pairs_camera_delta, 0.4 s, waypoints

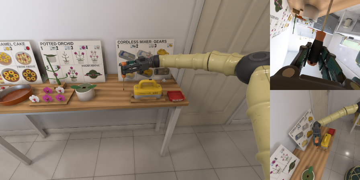R -61 -133 701, -91 26 -34, 42 56 -71, 32. Camera 515, 0 -79 -61

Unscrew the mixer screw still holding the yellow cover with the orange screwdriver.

position x=+2 y=+12 z=+13 rotation rx=-1.3 ry=-0.2 rz=+2.5 grip=-10
